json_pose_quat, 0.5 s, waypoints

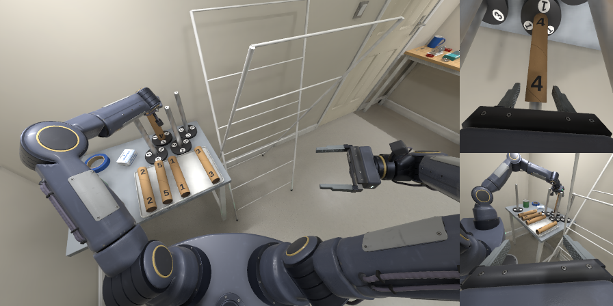R 306 -287 1020, 24 91 -33, 97 -19 17, 110. L 714 389 946, 64 43 -63, -56 83 1, 66. Camera 48 -2 1419, 62 -1 -78, -2 -100 0
{"right": {"position": [0.306, -0.287, 1.020], "rotation": [0.311, -0.596, -0.557, -0.488], "gripper": 0.110}, "left": {"position": [0.714, 0.389, 0.946], "rotation": [0.411, -0.261, 0.864, 0.128], "gripper": 0.066}}

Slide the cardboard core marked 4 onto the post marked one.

{"right": {"position": [0.307, -0.286, 1.020], "rotation": [0.311, -0.596, -0.556, -0.488]}, "left": {"position": [0.664, 0.359, 1.045], "rotation": [0.411, -0.262, 0.864, 0.128]}}
